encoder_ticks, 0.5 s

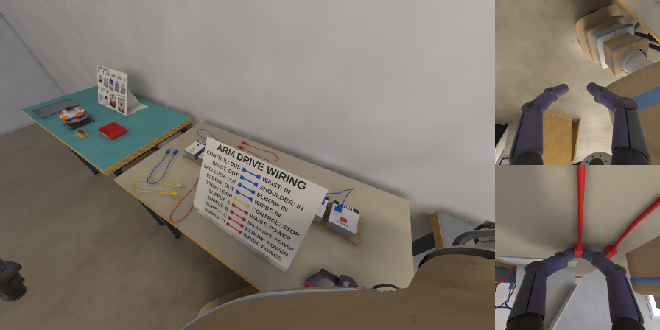R joints 9 65 -117 119 51 -15 -68, 114 -247 834, 48 45 -75, -69 72 0, 6, tips 0 -11 145, 0 11 146. L joints 143 40 -102 131 -84 58 -110, 213 262 1236, -22 3 -98, -30 -95 4, 28, tips 0 23 146, 0 -22 147. Torso joints 617. Base. Head -18 46. Camera 90 -26 1487, 66 -21 -72, -31 -95 0
2149,2785,712,3401,2626,1872,1275,6,0,-11,145,0,11,146,3679,2506,883,3538,1095,2704,796,28,0,23,146,0,-22,147,617,0,0,2048,1843,2572

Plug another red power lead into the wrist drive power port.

2215,2887,719,3528,2507,1806,1346,0,0,14,131,0,-27,121,3678,2505,883,3536,1095,2703,794,29,0,24,146,0,-22,147,617,0,0,2048,1843,2572
